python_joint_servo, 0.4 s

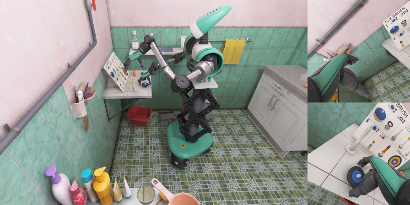R joints 26 44 -43 111 19 -71 49, 484 -179 854, -1 -2 -100, 100 -1 0, 87, tips 15 -5 124, 24 97 125, 6 97 125, -10 41 61, -21 39 55. L joints 74 41 -39 103 53 -103 38, 538 203 1195, 0 0 -100, -100 0 0, 96, tips 15 12 123, 21 -106 124, 4 -106 125, -13 -107 122, -28 -104 102. Torso joints 315. Base. Camera 435 1240 1660, -2 -81 -59, -100 2 1
right.servo_j([0.456, 0.759, -0.750, 1.938, 0.335, -1.245, 0.852])
right.gripper.move(0.087)
right.move_thumb(0.015, -0.005, 0.124)
right.move_index(0.024, 0.097, 0.125)
right.move_middle(0.006, 0.097, 0.125)
right.move_ring(-0.010, 0.041, 0.061)
right.move_little(-0.021, 0.039, 0.055)
left.servo_j([1.295, 0.718, -0.672, 1.789, 0.923, -1.804, 0.666])
left.gripper.move(0.096)
left.move_thumb(0.015, 0.012, 0.123)
left.move_index(0.021, -0.106, 0.124)
left.move_middle(0.004, -0.106, 0.125)
left.move_ring(-0.013, -0.107, 0.122)
left.move_little(-0.028, -0.104, 0.102)
torso.move(0.315)
base.move(0.000, 0.000, 0.000)

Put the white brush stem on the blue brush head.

right.servo_j([0.535, 0.809, -0.719, 2.027, 0.460, -1.332, 0.799])
right.gripper.move(0.086)
right.move_thumb(0.015, -0.003, 0.124)
right.move_middle(0.006, 0.098, 0.125)
right.move_ring(-0.010, 0.041, 0.064)
right.move_little(-0.021, 0.038, 0.058)
left.servo_j([1.297, 0.718, -0.672, 1.789, 0.923, -1.806, 0.666])
